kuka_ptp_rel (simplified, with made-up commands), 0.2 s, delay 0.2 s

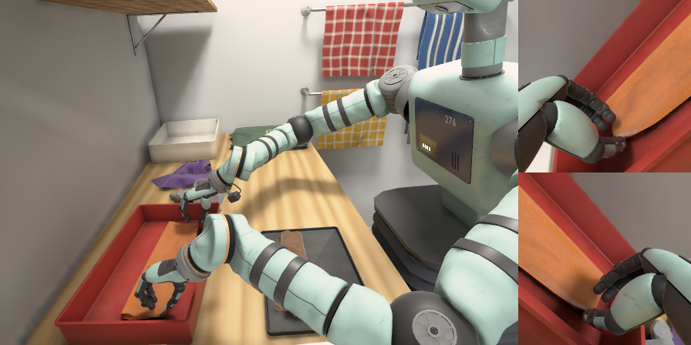R joints 68 36 -56 84 42 -81 92, 670 -116 816, 22 -2 -97, 97 -8 22, 19, tips 13 24 104, 18 55 105, 4 55 105. L joints 61 37 -42 80 43 -68 64, 693 151 817, 22 -2 -97, -97 9 -23, 19, tips 13 -23 104, 17 -55 106, 4 -54 105. Torso joints 182. Base. Camera 515 560 1258, -3 -90 -43, -100 6 -5

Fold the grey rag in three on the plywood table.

R: PTP_REL {A1 0.64, A2 0.89, A3 1.02, A4 1.45, A5 1.92, A6 -1.87, A7 -0.17}
R: GRIP(19.2)
L: PTP_REL {A1 0.99, A2 1.26, A3 0.12, A4 1.42, A5 2.09, A6 -1.77, A7 0.54}
L: GRIP(18.6)
